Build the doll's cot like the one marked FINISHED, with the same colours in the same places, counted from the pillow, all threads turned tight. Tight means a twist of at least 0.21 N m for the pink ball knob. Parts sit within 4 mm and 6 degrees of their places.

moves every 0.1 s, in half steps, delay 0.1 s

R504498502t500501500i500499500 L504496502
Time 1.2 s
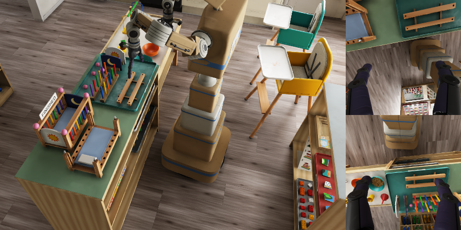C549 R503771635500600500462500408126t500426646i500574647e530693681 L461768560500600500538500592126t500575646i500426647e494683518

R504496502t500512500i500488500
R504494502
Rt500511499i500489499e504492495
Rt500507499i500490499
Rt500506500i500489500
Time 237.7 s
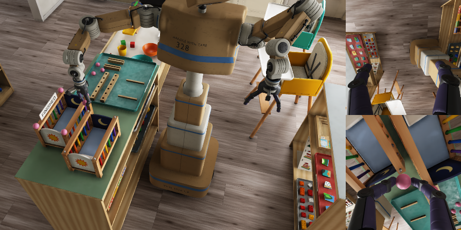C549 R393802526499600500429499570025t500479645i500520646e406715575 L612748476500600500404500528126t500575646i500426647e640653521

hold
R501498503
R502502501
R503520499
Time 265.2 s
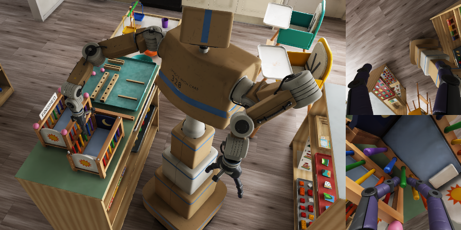C549 R392825495500600500550500413011t500486646i500514647e417725534 L556748380500600500426500568126t500575646i500426647e601653407

R503498504t500501499i500498499
Rt500504498i500493497
Rt500508496i500488494
Rt500510496i500485494
R502488501i500486494
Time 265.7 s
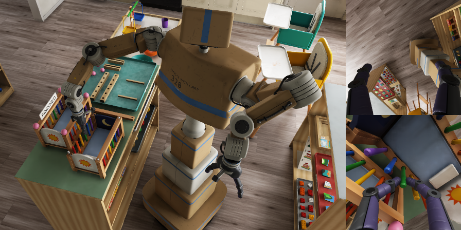C549 R392825495500600500550500413007t500488646i500511646e417725534 L556748380500600500426500568126t500575646i500426647e601653407

R502474501
R502460501500502500500
R502454501499504502500
R497462501498516504500
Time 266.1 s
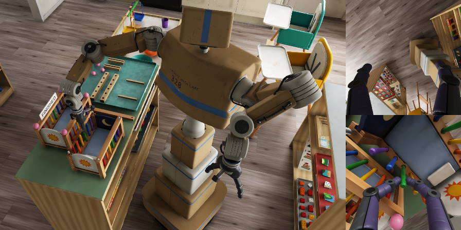C549 R392820495500600500549500413007t500488646i500511646e416723536 L556748380500600500426500568126t500575646i500426647e601653407

R493474501497534505500
R487488498498546510500
R486494498497554512500
R483498499498558514500
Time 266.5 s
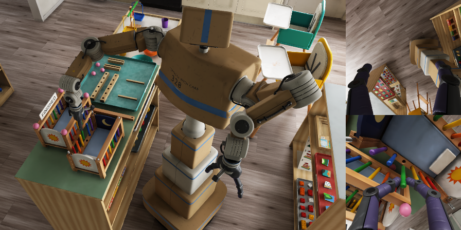C549 R389815495494600499527500404007t500488646i500511646e415721538 L556748380500600500426500568126t500575646i500426647e601653407

R483500499499560515500
R484506497500554513500
R486516498499546511500
R488526501501532507500
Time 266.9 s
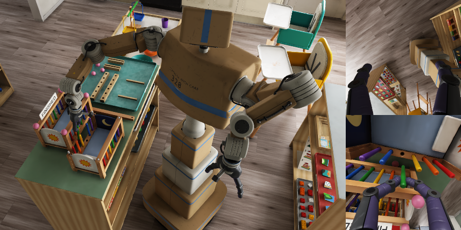C549 R385817494485599502486500401007t500488646i500511646e416723537 L556748380500600500426500568126t500575646i500426647e601653407

R492536503
R494542504
R496544505
R496540505
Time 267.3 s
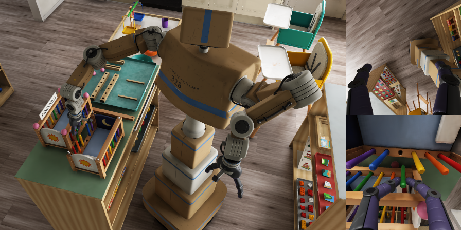C549 R383825495484599505477501403007t500488646i500511646e418728532 L556748380500600500426500568126t500575646i500426647e601653407

R496536503499500502500
R496524503
R501512503
hold
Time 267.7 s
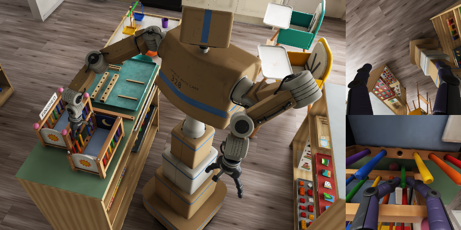C549 R382832495483598504476500403007t500488646i500511646e420733529 L556748380500600500426500568126t500575646i500426647e602653407

hold
hold
R503496508
R501498516
R503498521e496494509
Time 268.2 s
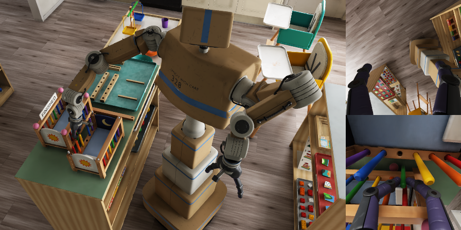C549 R382832495483598504477500403007t500488646i500511646e420733529 L556748380500600500426500568126t500575646i500426647e601653407

R504498524
R506496525
R508496526
R509496524
